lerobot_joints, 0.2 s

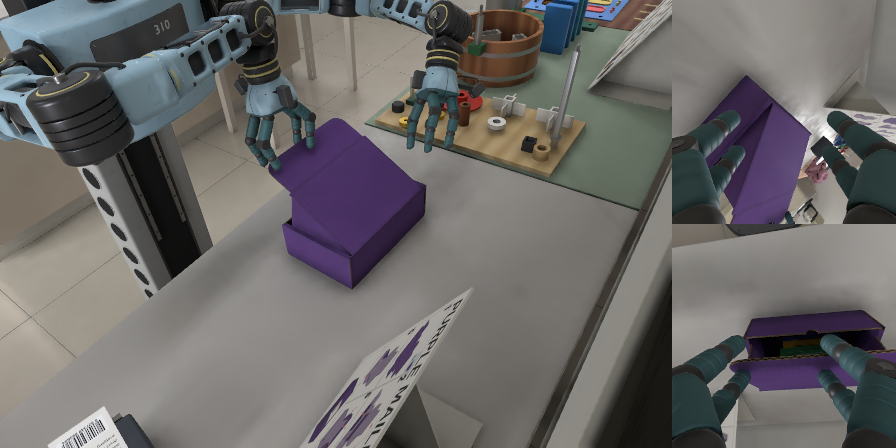R joints 100 10 -89 108 89 -92 16, 372 46 983, 19 -3 -98, 14 99 0, 65, tips 19 -41 131, 19 40 131, -19 41 131, -19 -41 131. L joints 70 61 -68 85 -64 67 -29, 559 231 951, 20 -66 -73, 65 -47 60, 76, tips 19 46 131, 19 -47 131, -19 -46 131, -19 46 131. Torso joints 662. Base. Camera 917 -492 1486, -47 57 -67, 81 58 -8
{"right_j1.pos": 100.3, "right_j2.pos": 9.6, "right_j3.pos": -89.4, "right_j4.pos": 107.6, "right_j5.pos": 89.3, "right_j6.pos": -92.4, "right_j7.pos": 15.9, "right_grip.pos": 58, "right_thumb_x.pos": 18.6, "right_thumb_y.pos": -41.2, "right_thumb_z.pos": 131.1, "right_index_x.pos": 18.6, "right_index_y.pos": 40.3, "right_index_z.pos": 131.4, "right_middle_x.pos": -18.6, "right_middle_y.pos": 40.7, "right_middle_z.pos": 130.8, "right_ring_x.pos": -18.6, "right_ring_y.pos": -40.7, "right_ring_z.pos": 131.3, "left_j1.pos": 69.6, "left_j2.pos": 61.0, "left_j3.pos": -68.5, "left_j4.pos": 85.1, "left_j5.pos": -64.5, "left_j6.pos": 66.5, "left_j7.pos": -28.9, "left_grip.pos": 68, "left_thumb_x.pos": 19.0, "left_thumb_y.pos": 45.8, "left_thumb_z.pos": 131.3, "left_index_x.pos": 18.6, "left_index_y.pos": -46.6, "left_index_z.pos": 130.9, "left_middle_x.pos": -18.6, "left_middle_y.pos": -46.1, "left_middle_z.pos": 130.8, "left_ring_x.pos": -18.6, "left_ring_y.pos": 45.7, "left_ring_z.pos": 131.3, "t1.pos": 661.7, "forward.pos": 0.0, "left.pos": 0.0, "turn_left.pos": 0.0}

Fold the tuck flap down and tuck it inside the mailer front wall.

{"right_j1.pos": 100.3, "right_j2.pos": 9.6, "right_j3.pos": -89.3, "right_j4.pos": 107.7, "right_j5.pos": 89.4, "right_j6.pos": -92.4, "right_j7.pos": 16.0, "right_grip.pos": 59, "right_thumb_x.pos": 18.2, "right_thumb_y.pos": -41.0, "right_thumb_z.pos": 131.3, "right_index_x.pos": 18.6, "right_index_y.pos": 40.6, "right_index_z.pos": 131.4, "right_middle_x.pos": -18.6, "right_middle_y.pos": 41.8, "right_middle_z.pos": 130.7, "right_ring_x.pos": -18.6, "right_ring_y.pos": -41.7, "right_ring_z.pos": 130.3, "left_j1.pos": 74.5, "left_j2.pos": 44.1, "left_j3.pos": -70.9, "left_j4.pos": 70.1, "left_j5.pos": -72.3, "left_j6.pos": 69.5, "left_j7.pos": -43.5, "left_grip.pos": 68, "left_thumb_x.pos": 19.0, "left_thumb_y.pos": 45.2, "left_thumb_z.pos": 131.2, "left_index_x.pos": 18.6, "left_index_y.pos": -46.8, "left_index_z.pos": 131.1, "left_middle_x.pos": -18.6, "left_middle_y.pos": -46.8, "left_middle_z.pos": 129.9, "left_ring_x.pos": -18.6, "left_ring_y.pos": 46.1, "left_ring_z.pos": 131.3, "t1.pos": 661.5, "forward.pos": 0.0, "left.pos": 0.0, "turn_left.pos": 0.0}
